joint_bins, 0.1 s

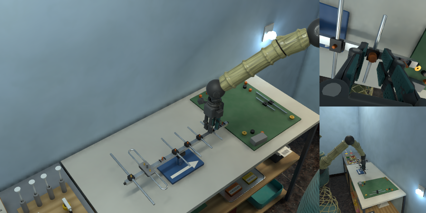R joints 137 21 27 106 -46 -49 54, 726 -155 954, 0 0 -100, -19 -98 1, 30. Torso joints 596. Base. Camera 51 966 2231, 50 -55 -67, -74 -67 0

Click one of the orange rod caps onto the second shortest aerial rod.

129 128 128 128 129 127 128 74 128 128 128 128
